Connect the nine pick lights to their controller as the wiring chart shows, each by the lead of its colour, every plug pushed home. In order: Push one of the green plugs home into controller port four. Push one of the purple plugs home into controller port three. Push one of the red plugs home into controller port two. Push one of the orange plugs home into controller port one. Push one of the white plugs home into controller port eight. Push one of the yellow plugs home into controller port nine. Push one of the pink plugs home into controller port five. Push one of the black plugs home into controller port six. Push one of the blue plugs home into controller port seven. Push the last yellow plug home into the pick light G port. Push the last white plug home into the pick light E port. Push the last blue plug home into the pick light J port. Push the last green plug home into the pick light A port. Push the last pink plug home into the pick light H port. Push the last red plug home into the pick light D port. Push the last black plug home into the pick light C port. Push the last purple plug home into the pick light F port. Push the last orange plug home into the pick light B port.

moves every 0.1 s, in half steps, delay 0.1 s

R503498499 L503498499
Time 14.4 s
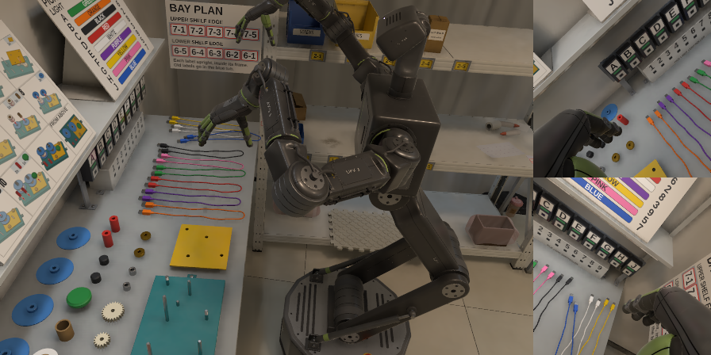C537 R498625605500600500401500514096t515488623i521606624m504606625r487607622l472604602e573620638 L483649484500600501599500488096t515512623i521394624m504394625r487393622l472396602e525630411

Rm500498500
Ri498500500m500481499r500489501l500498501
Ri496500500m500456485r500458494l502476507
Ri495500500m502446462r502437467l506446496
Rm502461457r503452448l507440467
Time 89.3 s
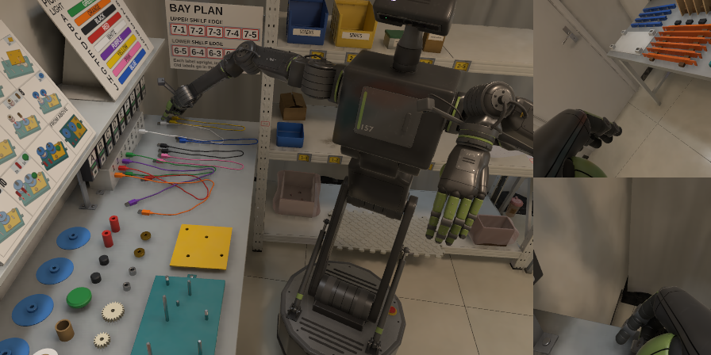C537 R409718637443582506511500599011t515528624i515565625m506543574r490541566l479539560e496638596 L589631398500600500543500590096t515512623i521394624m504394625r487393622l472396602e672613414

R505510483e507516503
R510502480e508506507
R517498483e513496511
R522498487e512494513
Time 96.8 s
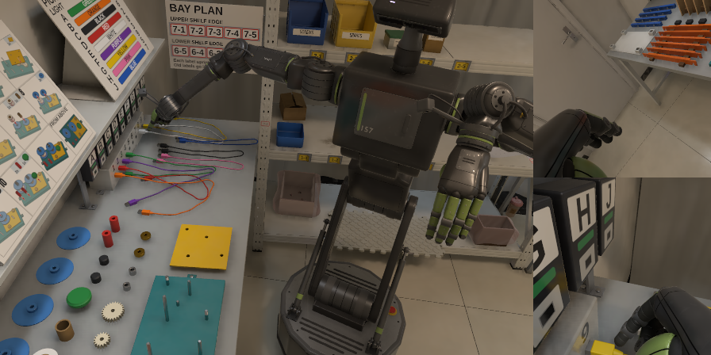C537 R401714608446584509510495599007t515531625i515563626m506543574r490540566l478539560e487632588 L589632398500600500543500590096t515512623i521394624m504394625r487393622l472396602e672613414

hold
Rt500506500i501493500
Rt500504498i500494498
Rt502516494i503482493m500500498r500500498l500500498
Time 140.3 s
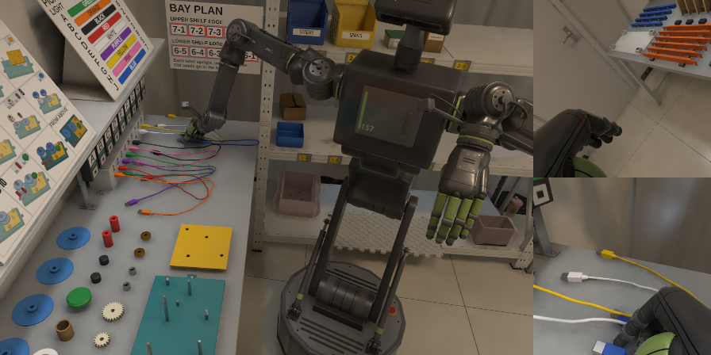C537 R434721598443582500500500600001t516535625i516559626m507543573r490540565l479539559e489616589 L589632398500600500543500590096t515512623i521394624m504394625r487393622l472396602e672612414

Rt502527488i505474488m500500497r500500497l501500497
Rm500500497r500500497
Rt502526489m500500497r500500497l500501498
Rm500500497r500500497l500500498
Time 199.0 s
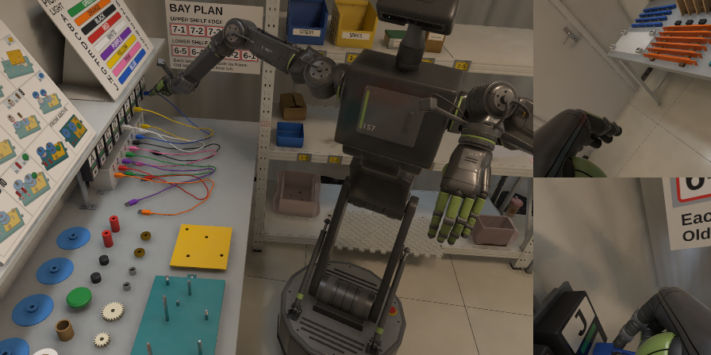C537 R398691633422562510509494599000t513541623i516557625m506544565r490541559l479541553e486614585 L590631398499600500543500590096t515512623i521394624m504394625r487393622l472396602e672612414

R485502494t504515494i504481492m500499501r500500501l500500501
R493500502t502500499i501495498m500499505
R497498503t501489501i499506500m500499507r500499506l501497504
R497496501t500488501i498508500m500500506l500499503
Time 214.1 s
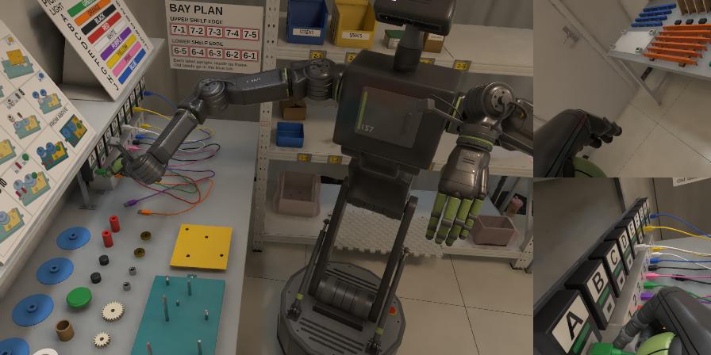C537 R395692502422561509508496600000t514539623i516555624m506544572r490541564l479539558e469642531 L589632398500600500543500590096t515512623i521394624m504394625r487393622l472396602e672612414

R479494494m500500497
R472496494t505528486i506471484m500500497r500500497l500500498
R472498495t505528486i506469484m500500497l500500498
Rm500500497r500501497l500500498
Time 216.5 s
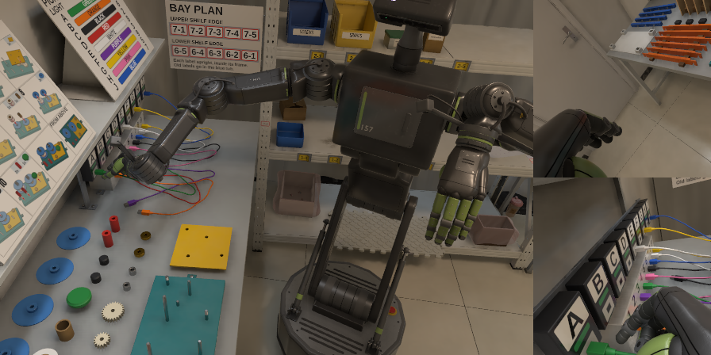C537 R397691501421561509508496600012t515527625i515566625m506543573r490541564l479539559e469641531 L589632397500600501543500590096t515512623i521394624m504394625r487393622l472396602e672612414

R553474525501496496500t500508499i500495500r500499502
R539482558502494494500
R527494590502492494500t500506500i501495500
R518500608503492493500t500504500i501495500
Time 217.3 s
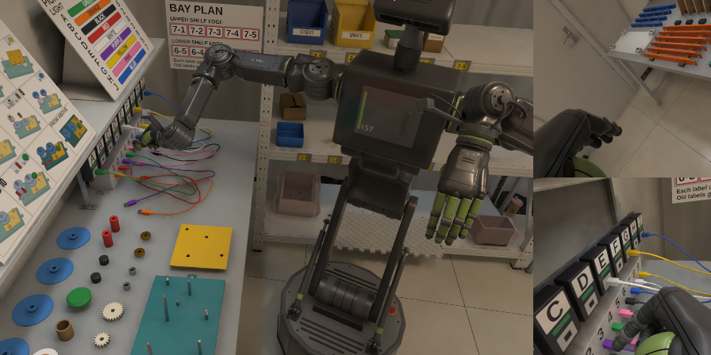C537 R409688533426567503498493600000t515539624i516556626m506543575r490540566l479539560e473630565 L589632398500600500543500590096t515512623i521394624m504394625r487393622l472396602e672612414

R514514600503492493500t500503499i501496499
R514530589502494494500t501514495i502485494m500500498r500501498l500500498
R512548573501496496500t503526489i505475488m500500497r500500497l501500497
R508564550t502518493i503482493m500500497r500500497
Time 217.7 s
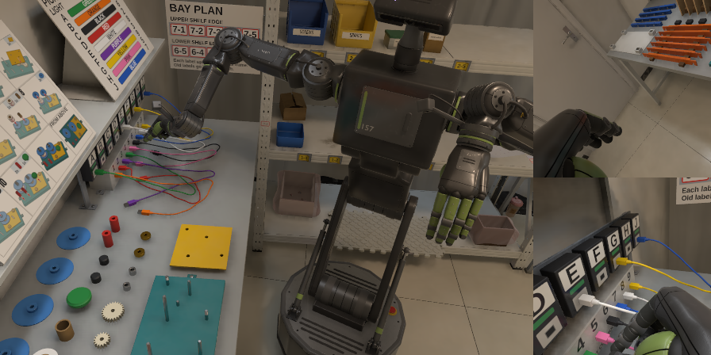C537 R412694553429570500492491599000t515542624i517551625m506543574r490540565l478539559e480621579 L589632398500600500543500590096t515512623i521394624m504394625r487393622l472396602e672612414

R507570533t501508497i502492497m500500497r500500497l501501497
R505564521t501502499i501497499m500500497r500500497
R505548515m500500497r500500497l500500498
R505524509i500497499m500500497r499501498l500500498
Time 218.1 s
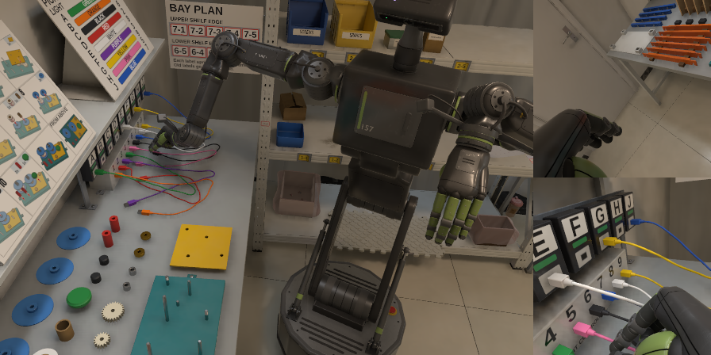C537 R413709560429570500491491599000t515541624i518552626m506543569r491540561l479540555e478623576 L589632397500600501543500590096t515512623i521394624m504394625r487393622l472396602e672612414

Rm500501498l500501499
hold
hold
R487508499499502502500t500503499m500500501l500500501
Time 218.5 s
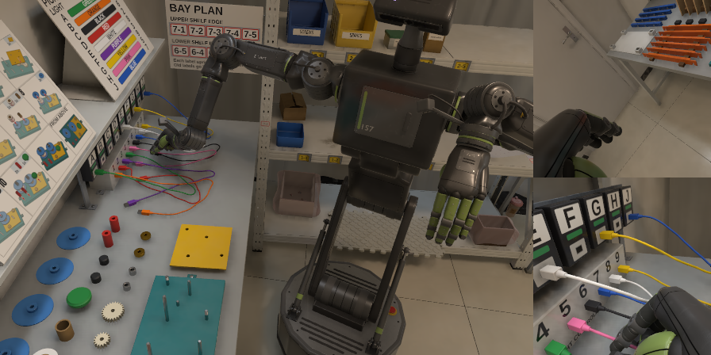C537 R413711561429570500491491599000t515541624i518553626m506544567r490541560l479541554e478624575 L589632398500600500543500590096t515512623i521394624m504394625r487393622l472396602e672612414

R473520498499504504500
R470524499499504504500
R472522500
R476516495
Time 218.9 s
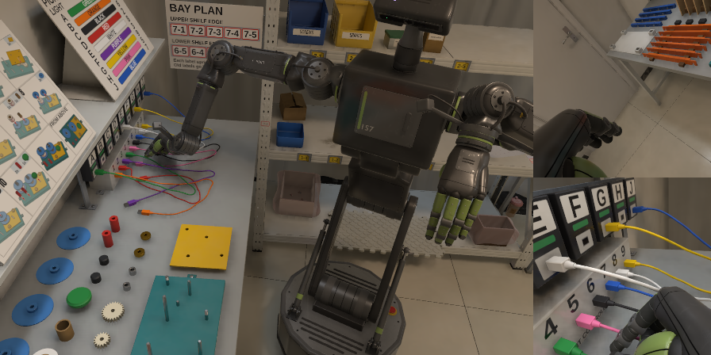C537 R407716561428569501494492599000t515541624i518553626m506544568r490541560l478541555e475628571 L589632398500600500543500590096t515512623i521394624m504394625r487393622l472396602e672612414

R484510487t501509497i501491497r500500501l501499500
R491504479t503521491i504479490
R497500475t504526487i504474486m500500499r500501499l500500499
R500498483t503516492i504483491m500500501r500500501l500500501
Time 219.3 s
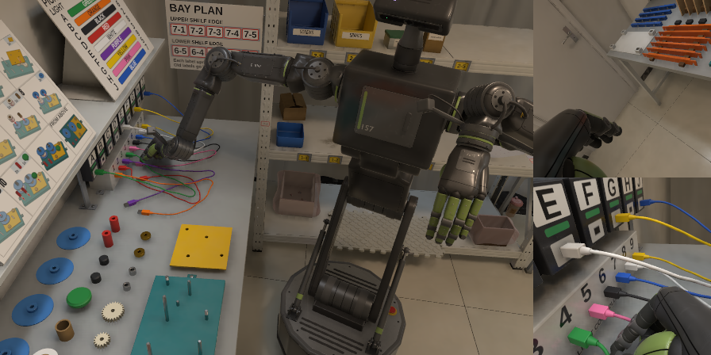C537 R404718558428569501494491599000t514543623i517551625m506544568r490541561l479540555e474632567 L589632398500600500543500590096t515512623i521394624m504394625r487393622l472396602e672612414

Rt502498499i500500498m500500504r500500502l501499502
Rt502486501i499512500m500500506r500500504l501499504
Rt502485502i499512501m500500502l500499504
Rt501485502i499510501m500500502r500500502l500500502
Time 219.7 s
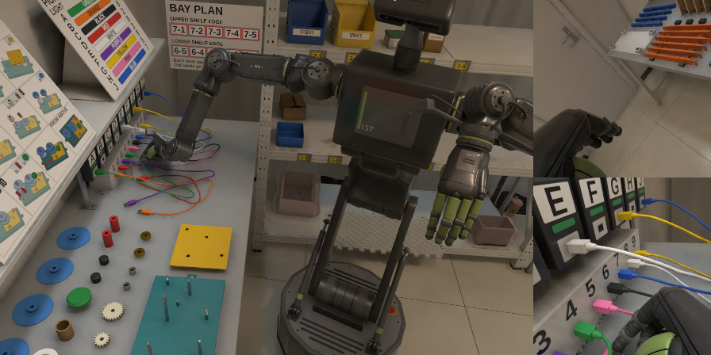C537 R403718556428569501494492599000t515537623i516558625m506544573r490541563l479539558e474633566 L589632398500600500543500590096t515512623i521394624m504394625r487393622l472396602e672612414

Rt500489501r500500502l500500501
Rt500492501
R502498501m500500501r500499501
R502508501
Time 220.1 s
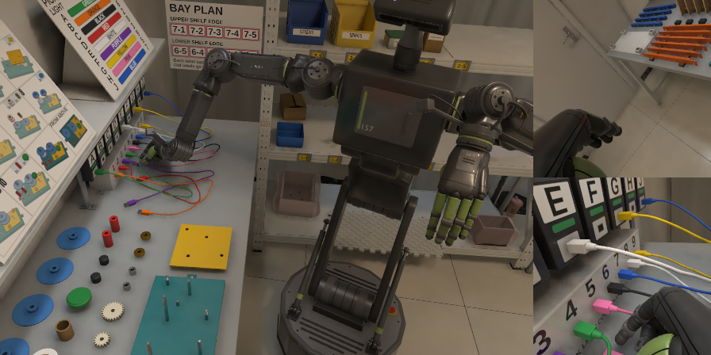C537 R403718556428569501494492599014t515525624i516564625m506544574r490541566l478539559e474633566 L589632398500600500543500590096t515512623i521394624m504394625r487393622l472396602e672612414

R503516499t500499500
R498514499t500501500
R495508502t500502500
R497504503t499502500
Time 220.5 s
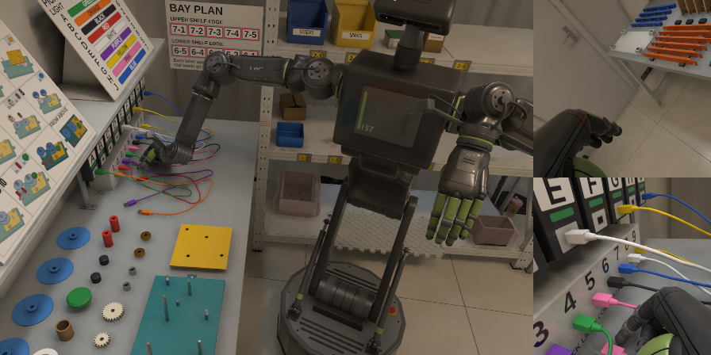C537 R403721556427569501494492599014t517525625i516565625m506544574r490540566l478539559e473634564 L589632397500600500543500590096t515512623i521394624m504394625r487393622l472396602e672612414

R499504504t498502500
R499504502t497502500
Rt496502500
Rt496502500
Rt495502500
Rt496506500i500496500
Rt497506499
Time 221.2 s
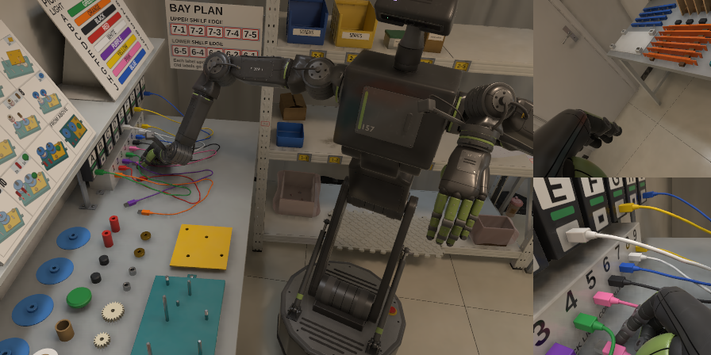C537 R403721556427569501493492599012t518528625i516565625m506544574r490540566l478539559e473635564 L589632397500600501543500590096t515512623i521394624m504394625r487393622l472396602e672612414

Rt497507499i500495500
Rt497506499i500495500
Ri501495500
Rt497504499i501495499
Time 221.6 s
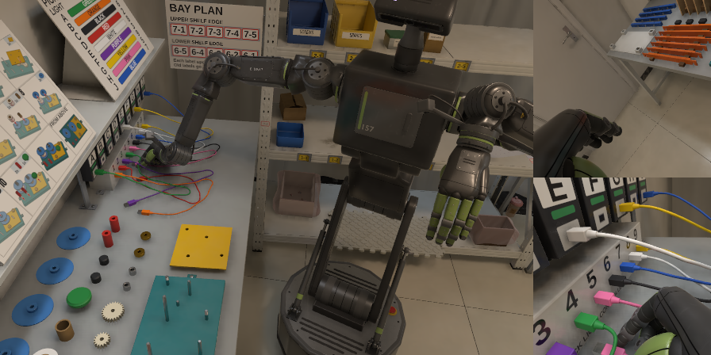C537 R402721555427569501493492599004t518533625i516560626m506544574r490540566l478539559e473635563 L589632397500600501543500590096t515512623i521394624m504394625r487393622l472396602e672612414

Rt498515495i502485494m500500498r500500498l501500498
Rt499525490i504476489m500500497r500500497
Rt500528488i505474487m500500497r500500497l501501497
Rm500500497r500500497
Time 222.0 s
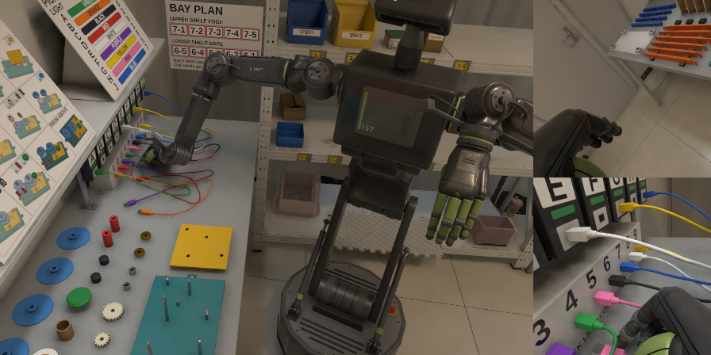C537 R402722556427569501493492599002t519534624i516557625m506544573r490540564l479539558e473635563 L589632397500600500543500590096t515512623i521394624m504394625r487393622l472396602e672612414

R503500503i504474488m500500497r500500497l501500498
R512498503m500500497r500500497l500500498
R521498502m500500497r500500497l500500498
R525496501
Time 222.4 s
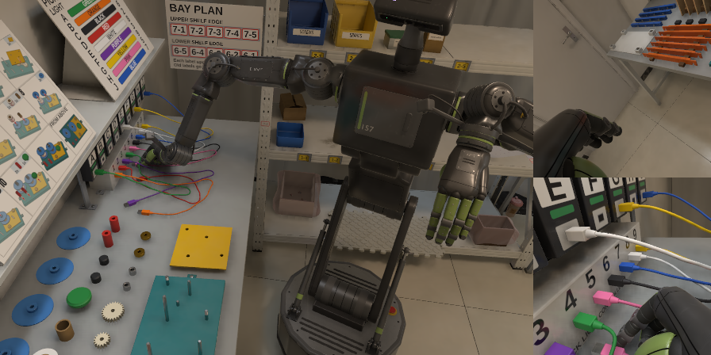C537 R403722556427569501493492599001t519535624i516557626m507544569r490540561l479540555e473635564 L589632397500600500543500590096t515512623i521394624m504394625r487393622l472396602e672612414

R525494501m500500497r500501497l500501498
R517494500
Rt499520493i503480491m500500497l500501498
Rt499512496i502487495m500500497r500501499
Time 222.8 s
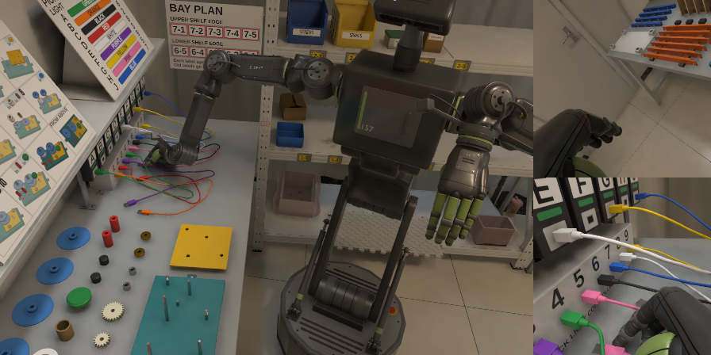C537 R407721556428569501494492599001t518535624i516558626m507544565r490541557l478541552e473634565 L589632398500600500543500590096t515512623i521394624m504394625r487393622l472396602e672612414

Rm500501498l500501499
R506496502r500501499
R523482507r499501499
R542466512
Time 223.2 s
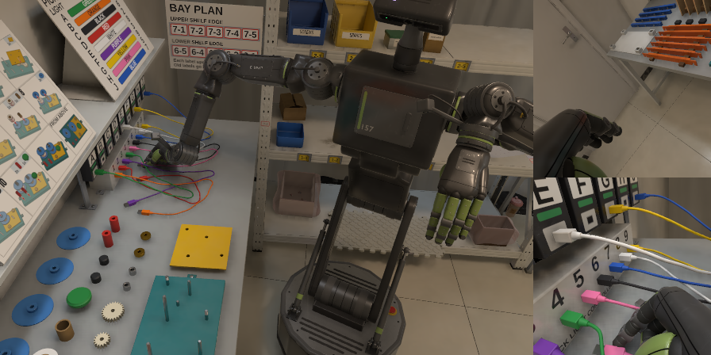C537 R408721556428569501494492599002t517535624i516558626m507545563r490542556l478542551e473633565 L589632397500600500543500590096t515512623i521394624m504394625r487393622l472396602e672612414

R544448513
R538434513t500516495i502483494r500501500
R528424517500502500500t501518494i503481493e528460554
R517420524t501521492i504478491
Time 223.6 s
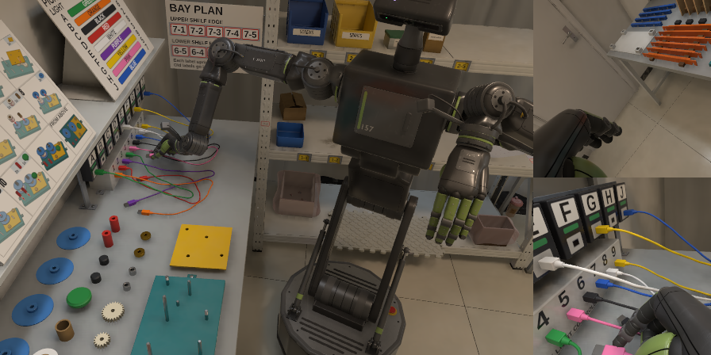C537 R416711558428569501494492599002t516535624i516558626m507545563r490542556l478542551e477625574 L589632398500600500543500590096t515512623i521394624m504394625r487393622l472396602e672612414

R505420536t501523491i504476489
R496422554t502526490i504474488
R493436572t502524491i504476489
R495452588t501516495i501483494
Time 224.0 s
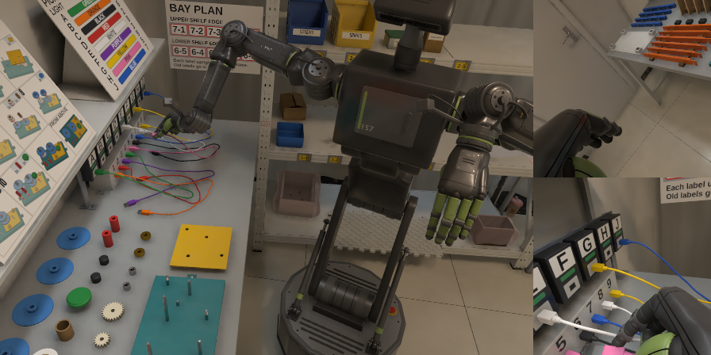C537 R417694566428569502495492599002t516535624i517558626m507545563r490543556l478542551e486616586 L589632398500600501543500590096t515512623i521394624m504394625r487393622l472396602e672612414

R496468597499502502500t501513496i502487495
R495478601e543472532
R493486600e540480529
R488492601t502515495i502485494e531486521
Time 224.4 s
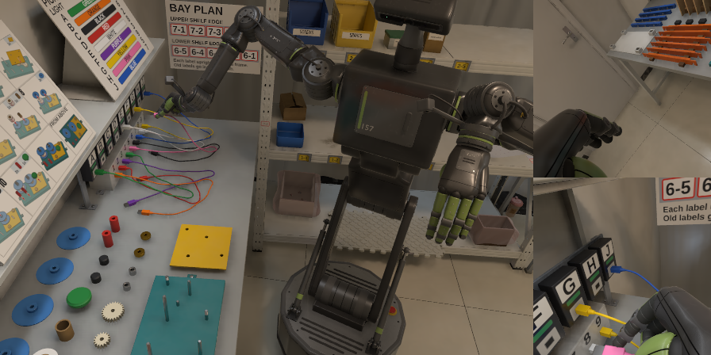C537 R416686587428569503495492600002t516534624i517558626m507545563r490543556l478542551e496607594 L589632398500600500543500590096t515512623i521394624m504394625r487393622l472396602e672612414

R480500600t502517494i502482493
R470506593t502520493i502480492
R457512576t502523491i503478490
R451518554500502500500t503525490i505475489
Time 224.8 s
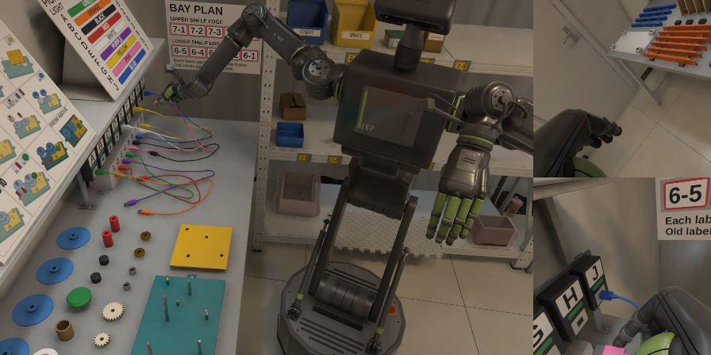C537 R411687609428569502495492600002t516535624i516558626m507545563r490543556l478542551e500606597 L589631398500600500543500590096t515512623i521394624m504394625r487393622l472396602e672612414

R454518529t503527488i505473487
R464512510
R481504499
Rt504524491i505476490
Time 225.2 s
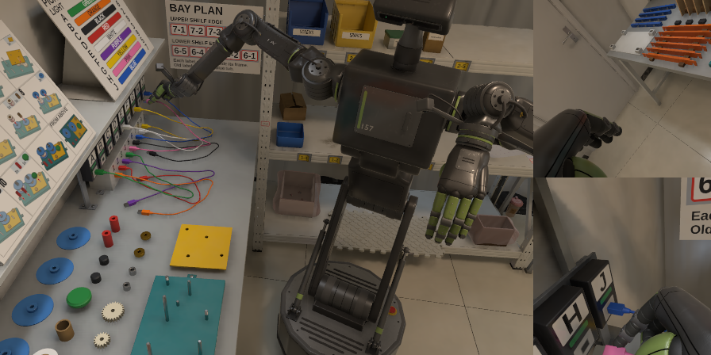C537 R401691617428569503496492600001t515535624i516558626m507545563r490543556l478542551e493611593 L589632398500600500543500590096t515512623i521394624m504394625r487393622l472396602e672612414

R503496499t503516495i503484494
Rt502512496i502487495
hold
Rt501513496
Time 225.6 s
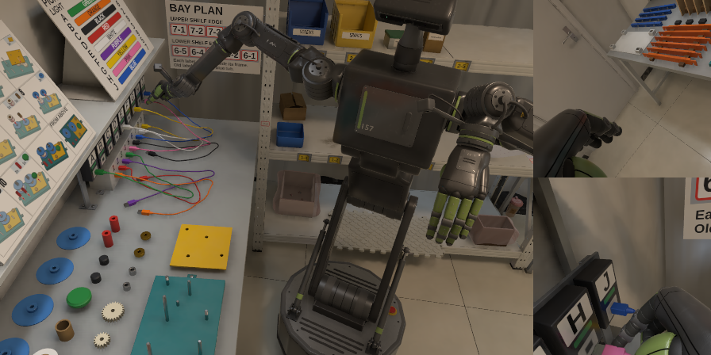C537 R400691617428569503496492600002t517535624i516558626m507545563r490543556l478542551e493612592 L589632398500600500543500590096t515512623i521394624m504394625r487393622l472396602e672612414

hold
hold
hold
hold
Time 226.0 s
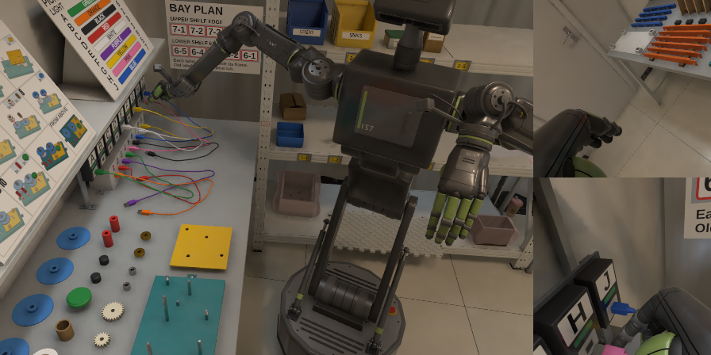C537 R400691617428569503496492600002t516534625i516558625m507545563r490543556l478542551e493612592 L589632398500600500543500590096t515512623i521394624m504394625r487393622l472396602e672612414

R500502500496508509500
R498506499493514517500
R496504499495510513500
hold
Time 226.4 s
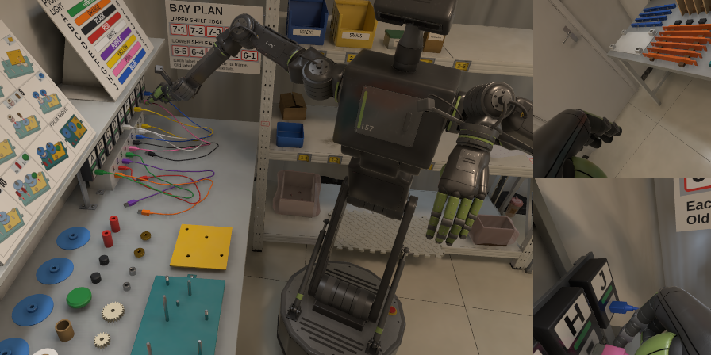C537 R399692617423564505503495600002t516534625i516558625m507545563r490543556l478542551e492614592 L589632398500600500543500590096t515512623i521394624m504394625r487393622l472396602e672612414

R500496500
hold
hold
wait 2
R500498500498500499500
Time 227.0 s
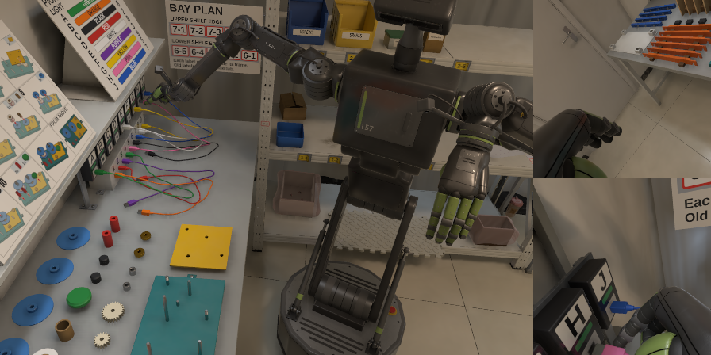C537 R399692617422563506503495600002t516534625i516558625m507545563r490543556l478542551e491614592 L589632398500600500543500590096t515512623i521394624m504394625r487393622l472396602e672612414

R497496501497500501500
R496496500
R494496500
R489494500
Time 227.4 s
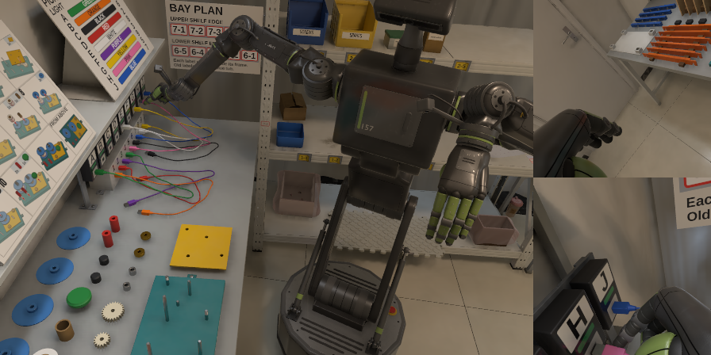C537 R398692617422563505503496600002t516534625i516558625m507545563r490543556l478542551e491615591 L589632398500600500543500590096t515512623i521394624m504394625r487393622l472396602e672612414

R487492499
Rt502517494i503484495
Rt502519493i503482493
Rt503522492i504479492
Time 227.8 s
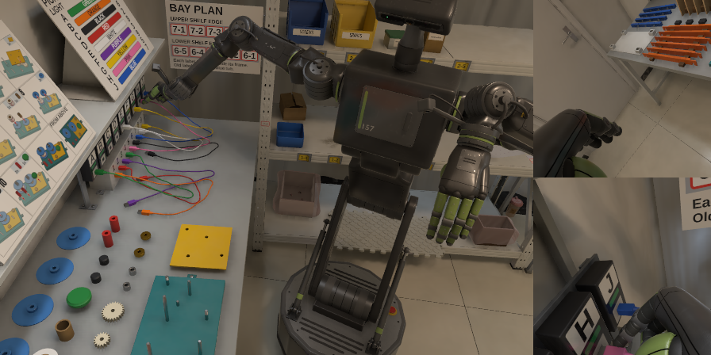C537 R396691617422563505504496600002t515535624i516558626m507545563r490543556l478542551e490615590 L589632398500600500543500590096t515512623i521394624m504394625r487393622l472396602e672612414

Rt503523491i504476490
Rt504525490i504473488
R496496499t503526489i501471486
Rt504528487i504470485
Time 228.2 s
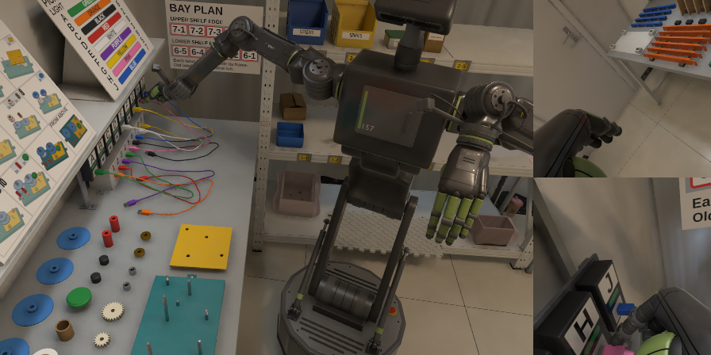C537 R396691617422563505504496600001t516536624i518559626m507545563r490543556l478542551e490615590 L589631398500600500543500590096t515512623i521394624m504394625r487393622l472396602e672612414

R493498495t506532485i507467483
R487500495t505528488i506471486
Rt502512496i502487495
R495500496t501499500i500501500e503506503
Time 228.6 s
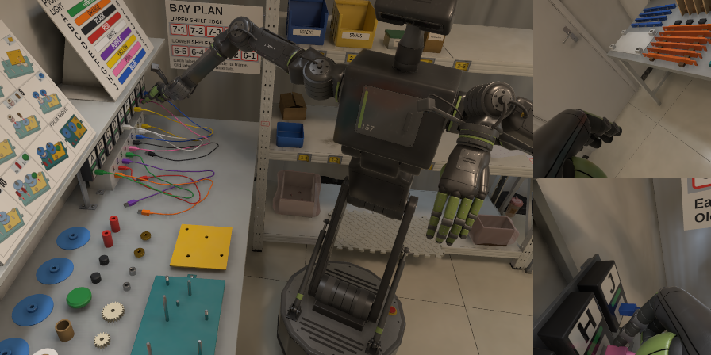C537 R395691617422563505504496600000t514536624i516559626m507545563r490543556l478542551e489616590 L589631398499600500543500590096t515512623i521394624m504394625r487393622l472396602e672612414

R498502499t501497500i500502500
R502502501t501495500i500503499
R515500500501504503500
R529498498503508503500t500498500
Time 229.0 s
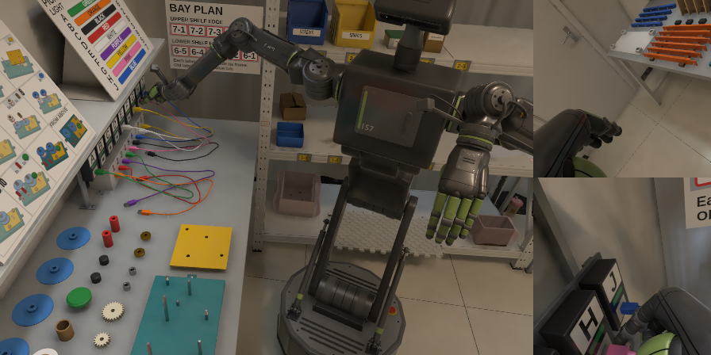C537 R395692617422563505503496600005t515533624i516562626m507545563r490543556l478542551e490616590 L589632398500600500543500590096t515512623i521394624m504394625r487393622l472396602e672612414

R524496499503506503500m500499503r500499502l500499502
R511496500m500500504r500498504l500498504
Rm500497505r500499503l501497504
Ri500499500m500499506r500499506l501499505
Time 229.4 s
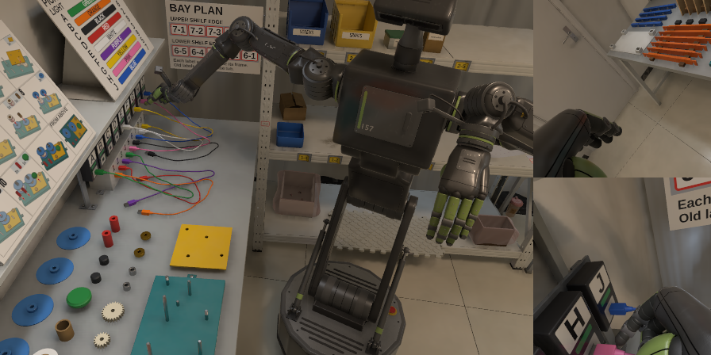C537 R399691617421561509508495600008t515531624i515564625m507545565r490542558l478541553e491616591 L589632398500600500543500590096t515512623i521394624m504394625r487393622l472396602e672612414

Rm500500504
Rm499501504r500499505l500501503
R504496500r500500502l500500502
R507496498m500500502r500500502
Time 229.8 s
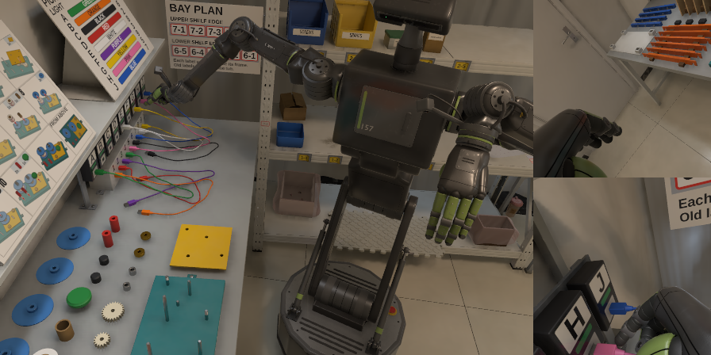C537 R399692617421561509507495600007t515531624i515563625m507544571r490540564l478540558e491616591 L589632398500600500543500590096t515512623i521394624m504394625r487393622l472396602e672612414

R509496499m500500502r500500501
hold
R502498501
Rt500502500i500497500
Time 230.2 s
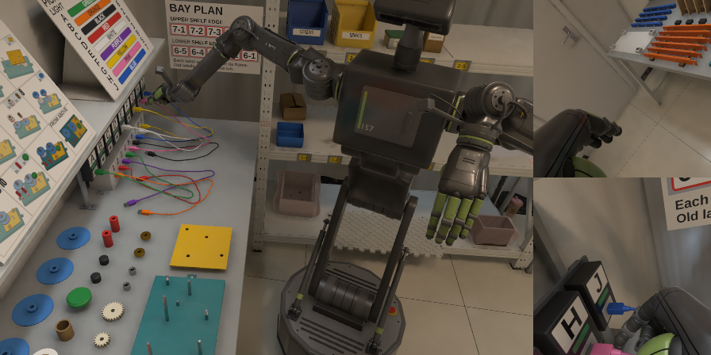C537 R400692617421561509507495600007t515531624i516563625m506543574r490540566l478539559e491615592 L589632398500600500543500590096t515512623i521394624m504394625r487393622l472396602e672612414

Rt500504500i500496500
Ri500496500
Rt500503500i500495500
Rt500503500i500495500
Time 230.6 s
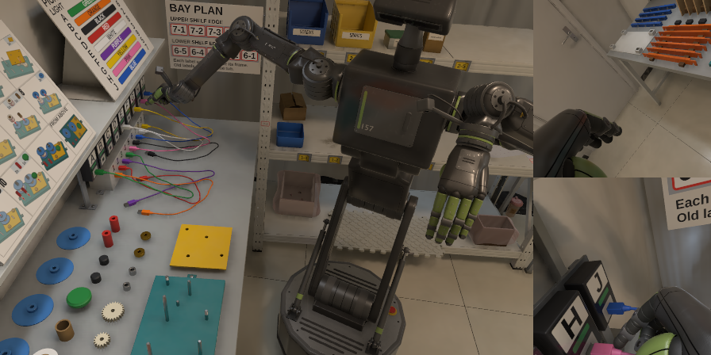C537 R400692617421561509507495600002t515534624i516560625m506543574r490540566l478539559e491615592 L589632398500600500543500590096t515512623i521394624m504394625r487393622l472396602e672612414

Rt500503501i500500499
Rt501502499i501496498
Rt501506498i501492498m500500499r500500498l501500499
Ri501492498m500500497r500500497l501500498
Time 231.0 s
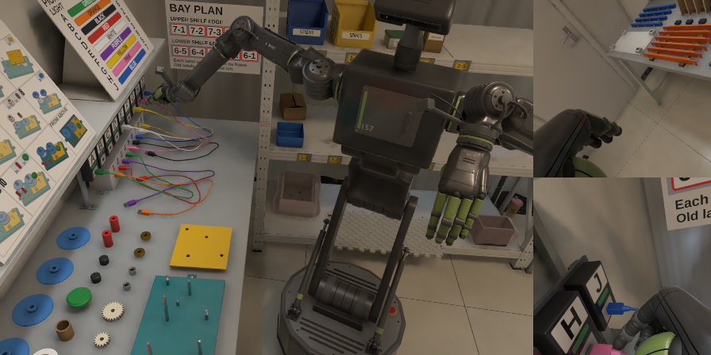C537 R400692617421561509507495600000t515536625i516557625m506544574r490540566l478539559e491615592 L589632398500600500543500590096t515512623i521394624m504394625r487393622l472396602e672612414

R493496495
R482496486t501507498i501493498m500500497r500501498l500500498
R474496483t502509497i501492497r500501498l500501498
R471500482i502490497m500500498r500501498
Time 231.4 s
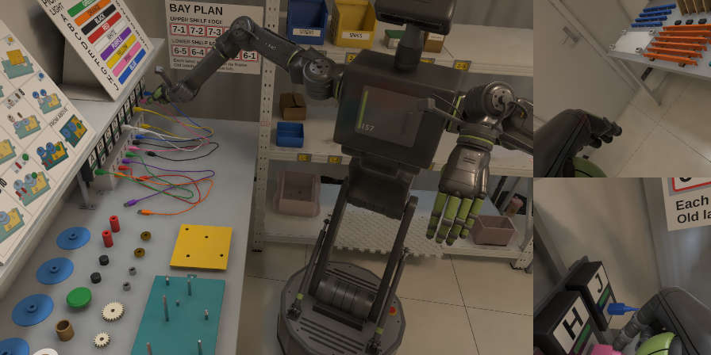C537 R399691617421561510508495600000t514537624i516556625m506544571r490540563l479539557e491616591 L589631398499600500543500590096t515512623i521394624m504394625r487393622l472396602e672612414

R474502485t502506498i501491497
Ri502490497
Rt502504499i501491497
Rm500500501r500500501l500499501
